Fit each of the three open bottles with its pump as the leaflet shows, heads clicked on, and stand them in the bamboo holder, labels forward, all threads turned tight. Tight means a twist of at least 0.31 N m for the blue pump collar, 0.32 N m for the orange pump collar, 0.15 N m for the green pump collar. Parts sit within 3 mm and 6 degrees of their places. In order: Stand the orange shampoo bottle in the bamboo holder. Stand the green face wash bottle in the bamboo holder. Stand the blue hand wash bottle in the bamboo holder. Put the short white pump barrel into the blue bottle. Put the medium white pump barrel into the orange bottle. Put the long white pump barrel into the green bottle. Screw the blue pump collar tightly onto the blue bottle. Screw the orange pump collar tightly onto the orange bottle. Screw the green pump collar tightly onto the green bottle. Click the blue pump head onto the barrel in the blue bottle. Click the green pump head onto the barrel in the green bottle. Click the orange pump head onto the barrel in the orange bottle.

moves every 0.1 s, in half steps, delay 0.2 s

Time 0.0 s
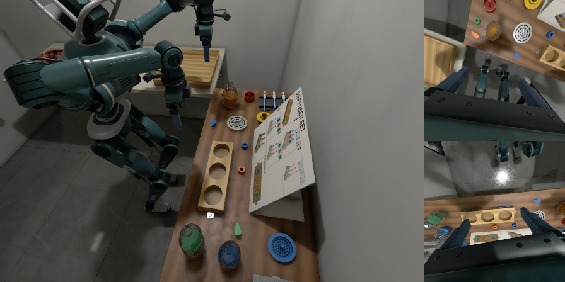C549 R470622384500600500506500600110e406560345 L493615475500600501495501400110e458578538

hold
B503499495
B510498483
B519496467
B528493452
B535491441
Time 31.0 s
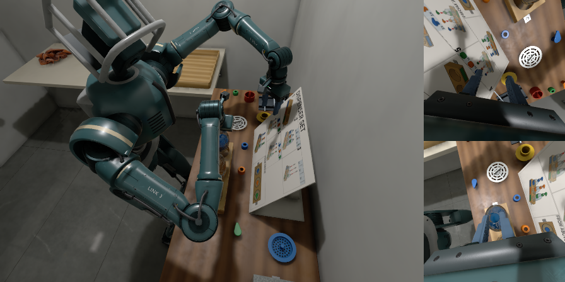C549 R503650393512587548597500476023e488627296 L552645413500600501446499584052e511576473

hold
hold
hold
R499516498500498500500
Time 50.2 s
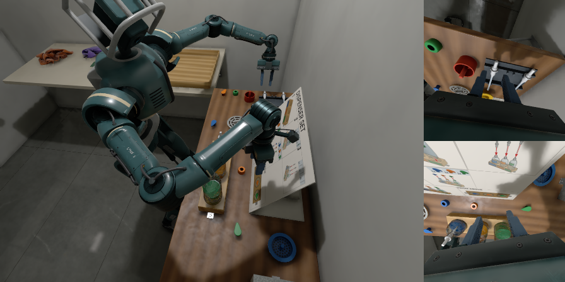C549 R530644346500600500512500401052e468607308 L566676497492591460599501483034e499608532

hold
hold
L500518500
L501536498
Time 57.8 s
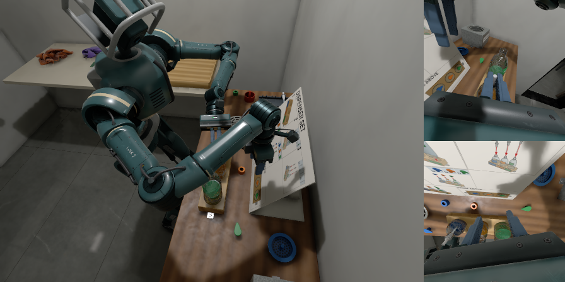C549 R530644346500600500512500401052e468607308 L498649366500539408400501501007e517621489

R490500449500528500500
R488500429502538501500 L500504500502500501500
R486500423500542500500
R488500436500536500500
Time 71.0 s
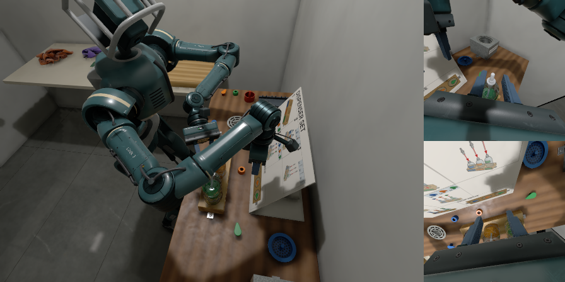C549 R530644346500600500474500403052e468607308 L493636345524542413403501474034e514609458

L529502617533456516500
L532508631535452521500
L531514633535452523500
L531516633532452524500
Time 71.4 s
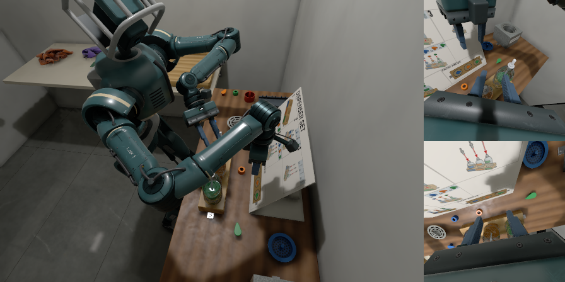C549 R530644346500600500474500403052e468607307 L498635366540561432414500449034e515598466

L530518635529450528500
L528516634526450531500
L527518633525452535500
L525518633523452536500
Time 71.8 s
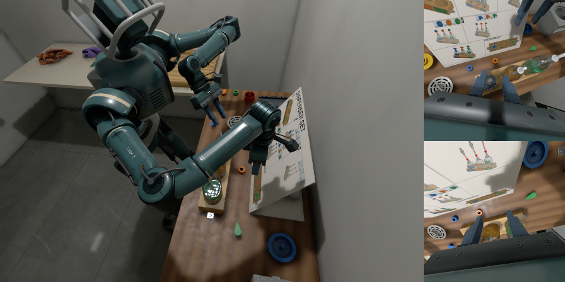C549 R530644346500600500474500403052e468607307 L505638396545582464438500421034e516592479

L523516632518452537500
L521516630514452538500
L521516625511452539500
L518512614507456538500
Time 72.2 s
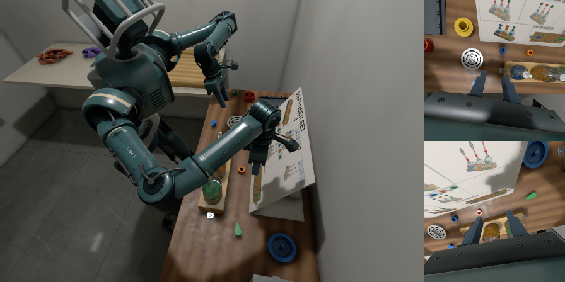C549 R530644346500600500474500403052e468607307 L510641425528595491470500405034e514594499

L514510600505460533500
L510506570502472521500
L505502539502484513500
L502500515
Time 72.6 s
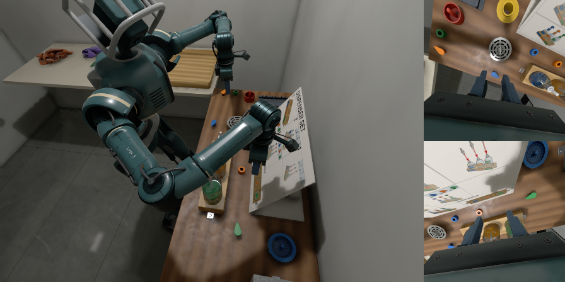C549 R530644346500600500474500403052e468607307 L513644448504600501501501400034e507600520

hold
L502500501500500500500
hold
R500498500 L500500500
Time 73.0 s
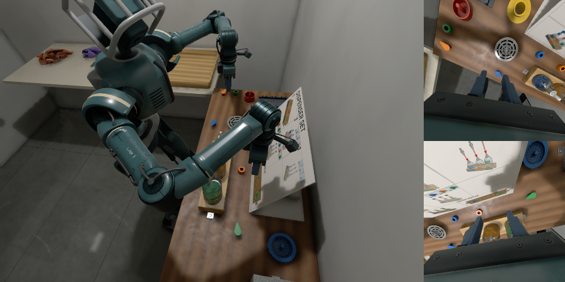C549 R530644346500600500474500403052e468607307 L513644452500600501505501400034e504601524

R500490500e500482500 L500490500e500486500
R500474500e500466500 L500474500e499470502
R500458500e500456500 L500460500e500456500
R498454499e502454501 L500454500e500454500
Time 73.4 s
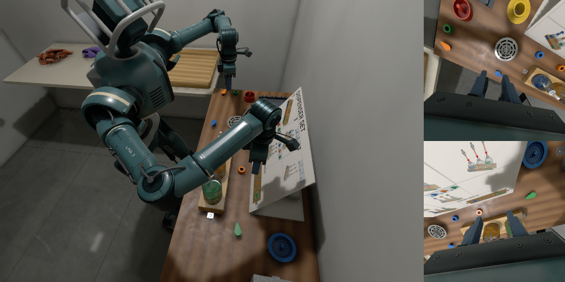C549 R530642346500600500474500403052e468606307 L514642451500600501505501400034e504600524

R500456500e502454501 L500454500e500454500
R500466500e502462501 L500464500e500462500
R500482500e502478501 L500482500e499480502
L500496500
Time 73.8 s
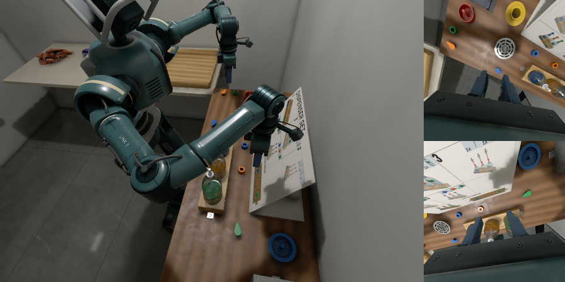C549 R530631346500600500474500403052e468594307 L514631452500600501505501400034e504588524

hold
R500498500
hold
hold
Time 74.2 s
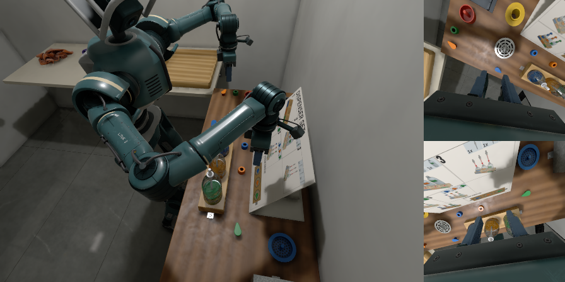C549 R530631346500600500474500403052e467593307 L514631452500600501505501400034e504587524

B499499499
B498495496
B496489491
B493483486
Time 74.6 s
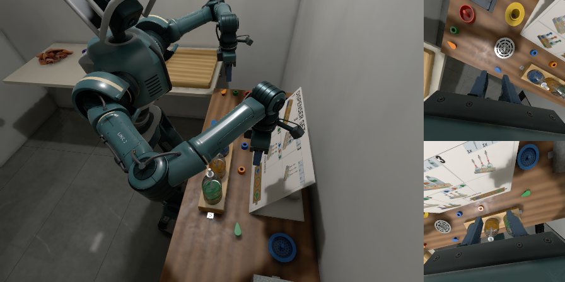C549 R529631345500600500474500404052e467593307 L513631451500600501505501400034e504587524

B491478482
B489474479
B488470477
B487468475
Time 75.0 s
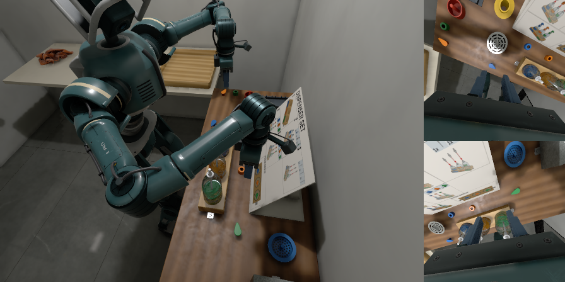C549 R521631333500600500469500405052e458593299 L510631439500600501500501400034e504587514

B486466473
B485466472
B486466472
B486466473
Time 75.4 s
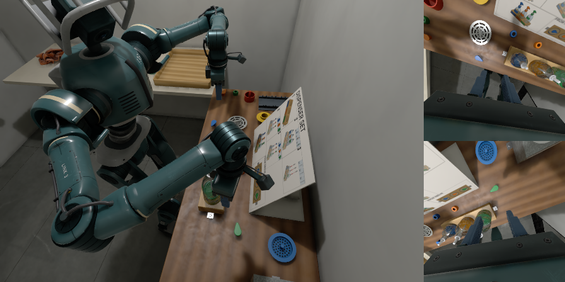C549 R504631312500600500462500408052e440593284 L502631419500600501492501400034e502587495

B487468474
B488471476
B489474479
B491478483
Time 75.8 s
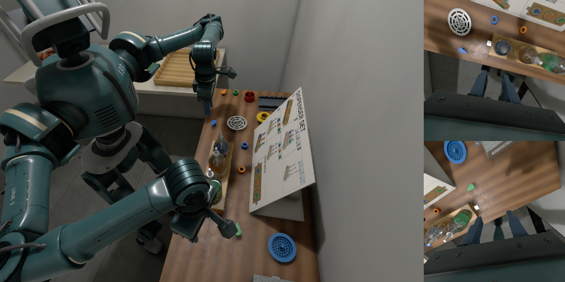C549 R483631289500600500453500412052e414593266 L490631396500600501483501401034e497587470

B493483486
B495488490
B497493495
hold
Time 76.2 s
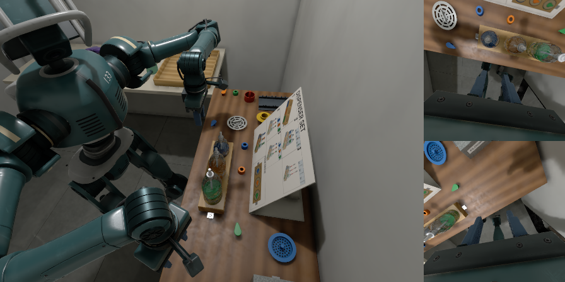C549 R473631280500600500450500414052e404593260 L485631386500600501479501402034e495587460

hold
hold
hold
hold
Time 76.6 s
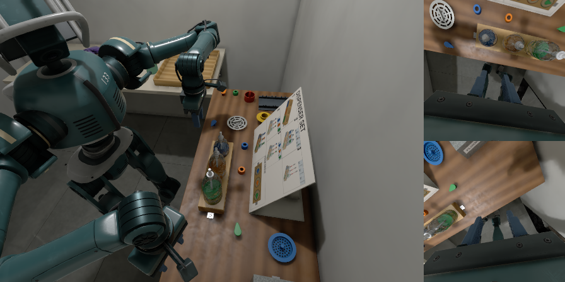C549 R472631279500600500449500414052e401593259 L484631386500600501478501402034e494587458

L515512507500472500503
L533522514500442500507
L549526519500422500500
L558526522500408500504
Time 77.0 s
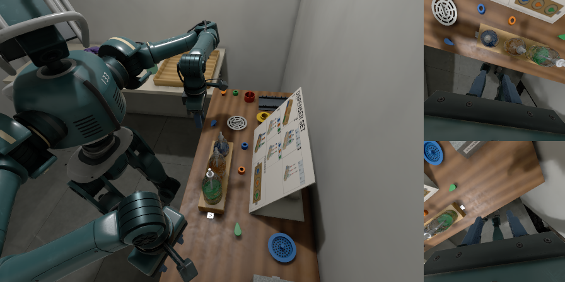C549 R472631279500600500449500414052e401593259 L487633387500600501500501400041e494588460

L563522525498402499500
L567520529499402498503e489502524
L565520528500402500500
L563522525500402500504
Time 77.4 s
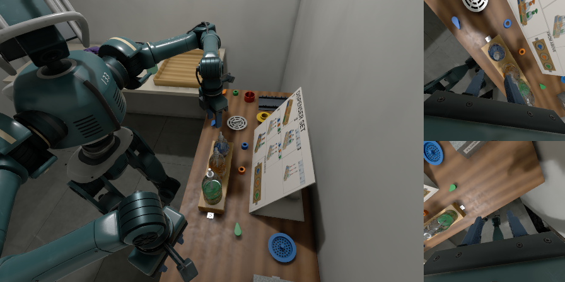C549 R472631279500600500449500414052e401593259 L499638392500600501559501419048e492591465

L563526525501402498500
L561532525501402498500
L556538523500402500500
L552546522500402500500
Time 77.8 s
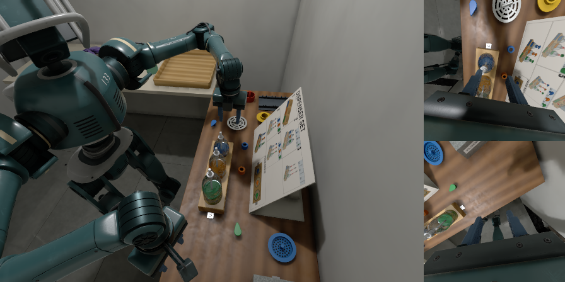C549 R472631279500600500449500414052e401594259 L513644398500600501598501482052e490592468

L547554518501402498500e500512500
L539560516501402498500
L530564511499402498500
L522568509501402498500
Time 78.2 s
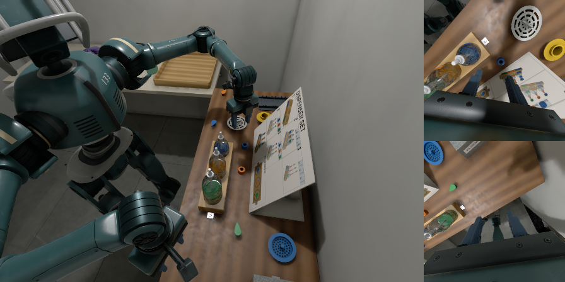C549 R472631279500600500449500414052e401593259 L524654402499600501584500554052e490596468

L517570505501404498500
L511568503500410500500
L505552504500432500500
L501534502501454498500
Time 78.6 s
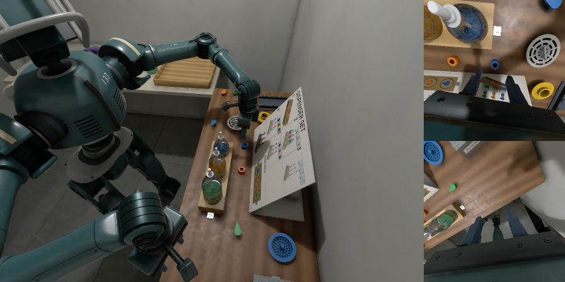C549 R472631279500600500449500414052e401593259 L529670404499600501526499597052e491601467

L500524500499466498500
L500518500500474500500
L502510501500486500500
L501504498500496500500
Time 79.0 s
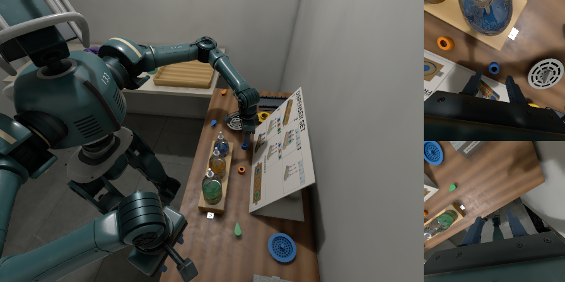C549 R472631279500600500449500414052e401593259 L529677405500600501491499600052e491605466

L500500500
hold
hold
hold
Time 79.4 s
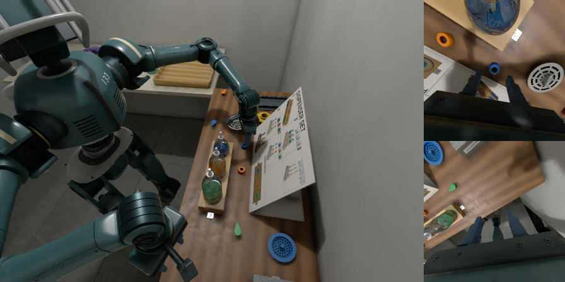C549 R472631279500600500449500414052e401593259 L529678404500600501487499599052e491606466

L498516499e501498498
L498534499
L500542500
L500540500
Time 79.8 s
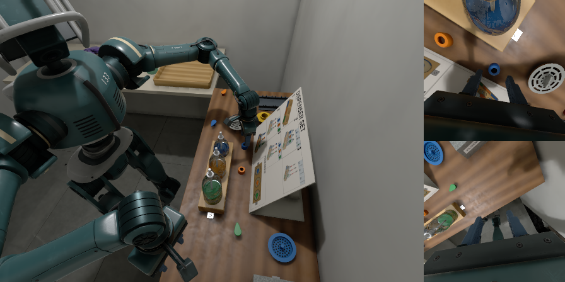C549 R472631279500600500449500414052e401593259 L529681404500600501487499599052e491606465

L501534498
L498530499
L500518500
hold
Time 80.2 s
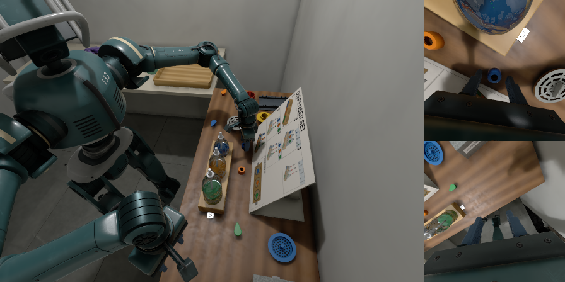C549 R472631279500600500449500414052e401593259 L529689404500600501487499599052e491609464

hold
L500500500500500500474
hold
hold
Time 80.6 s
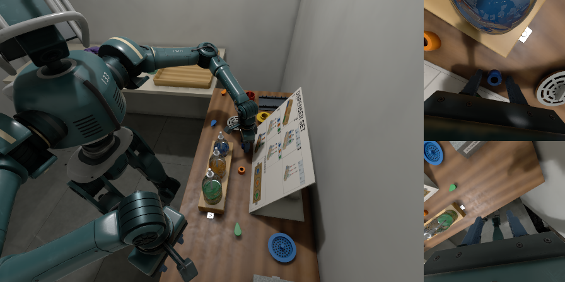C549 R472631279500600500449500414052e401593259 L529691404500600501487499599052e491610463

hold
hold
hold
L500500500500500500495
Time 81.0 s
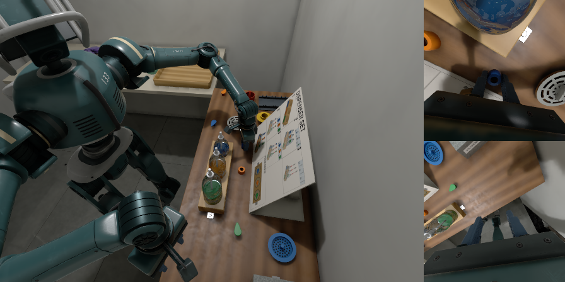C549 R472631279500600500449500414052e401593259 L529691404500600501487499599030e491610463

hold
hold
hold
hold
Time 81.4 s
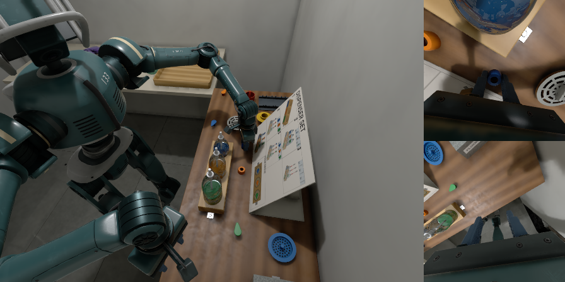C549 R472631279500600500449500414052e401593259 L529691404500600501487499599030e491610463

L500474500500496500500
L498444499500490500500
L492416498500470500500
L483400493500450500500
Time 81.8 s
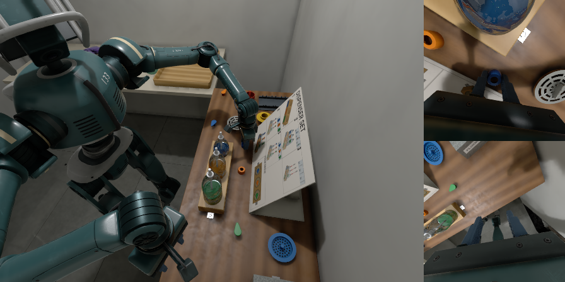C549 R472631279500600500449500414052e401593259 L529687404500600501485499599030e491609464

L471394487500440500500
L455396482500438500500
L442404476500436500500e500460506
L431414471499436502500
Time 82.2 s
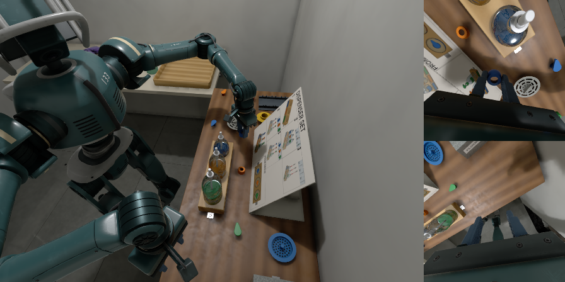C549 R472631279500600500449500414052e401593259 L524665402501600501450500586030e490602468

L424434469499440502500
L424456469499444502500
L444488477499458502500
L471510487499474502500
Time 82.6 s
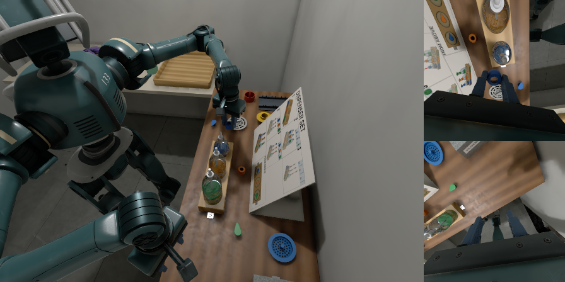C549 R472631279500600500449500414052e401594259 L509648396501600501416500554030e490595468

L489512495500486500500
hold
L498502499
hold
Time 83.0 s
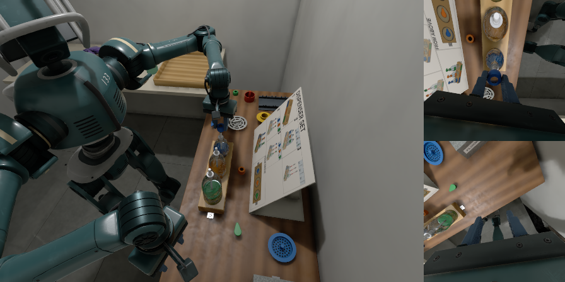C549 R472631279500600500449500414052e401594259 L503648393501600501408500538030e491595467

hold
hold
L501512498501500502500
L501526498
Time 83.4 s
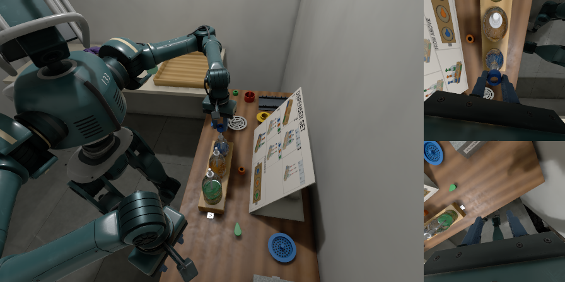C549 R472631279500600500449500414052e401594259 L503648393501600501408500538030e491595467

L501536498
L501536498
L500534500
L500528500
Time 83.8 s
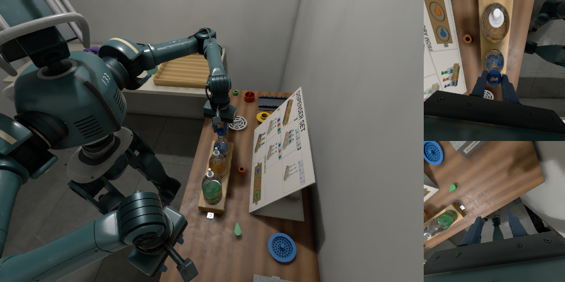C549 R472631279500600500449500414052e401594259 L503654393499600502408499538030e491597466

L500522500
L500516500
L500510500
hold
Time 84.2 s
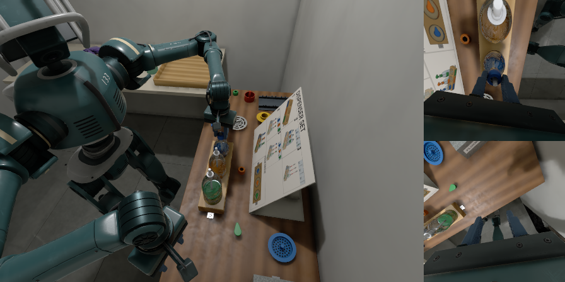C549 R472631279500600500449500414052e401594259 L503660393500600501408499538030e491599466

hold
L500504500500512500500
L500510500500532500500
L500508500500564500500
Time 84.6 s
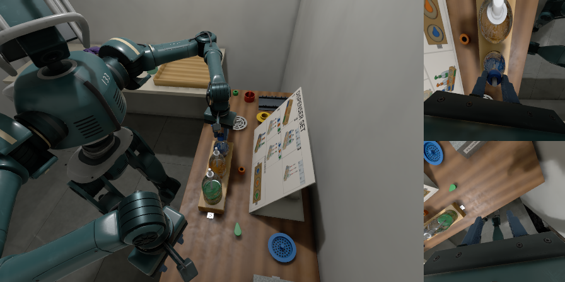C549 R472631279500600500449500414052e401594259 L503661393500600501408499540030e491600466

L499502502500594500500e500492500
L499502502502608501500
L499502502502610501500
L501502502500612500500
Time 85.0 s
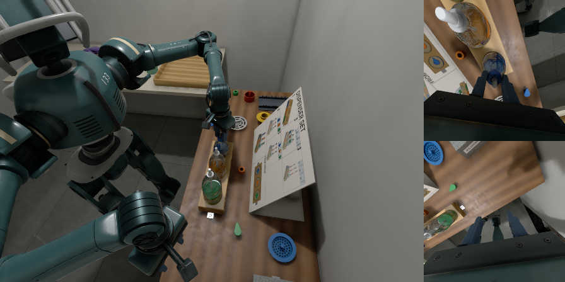C549 R472631279500600500449500414052e401593259 L503662393500600501443499582030e491599466

L501502502500612500500
L501502502501610498500e500492500
L501502502501610498500
L501502502500612500500
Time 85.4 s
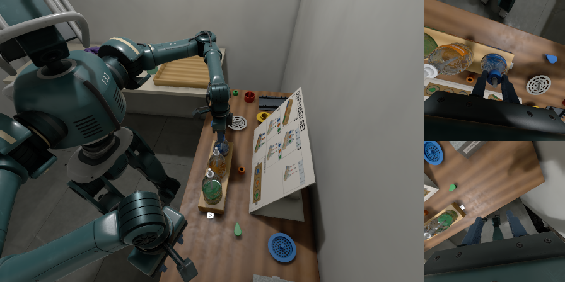C549 R472631279500600500449500414052e401593259 L503662393500600501524499597030e491599466

L503502503502612501500
L504502501501610498500
L504502501501610498500
L504502501501612498500e501494496
